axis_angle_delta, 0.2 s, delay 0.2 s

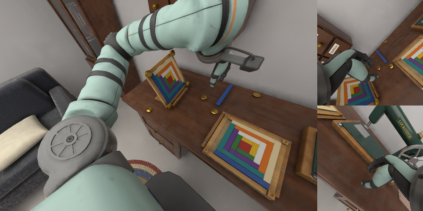R 380 -449 77, 0 0 -100, 100 1 0, 32, tips 12 17 104, 20 61 105, 5 62 105. L 463 121 294, 0 0 -100, -100 0 0, 25, tips 12 -21 104, 20 -59 105, 5 -58 105. Base. Head 43 41. Camera 178 49 520, 38 52 -77, 66 -73 -16

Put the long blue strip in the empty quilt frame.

right position: 0.0 0.0 0.0; gripper: 3.2; thumb: 0.0 0.0 0.0; index: 0.0 0.0 0.0; middle: 0.0 0.1 0.0
left position: 0.4 0.9 1.1; rotation: 0.88 -0.17 0.45 0.2; gripper: 2.5; thumb: 0.0 0.0 0.0; index: 0.0 0.0 0.0; middle: 0.0 0.0 0.0
base: 0.0 0.0 0.0
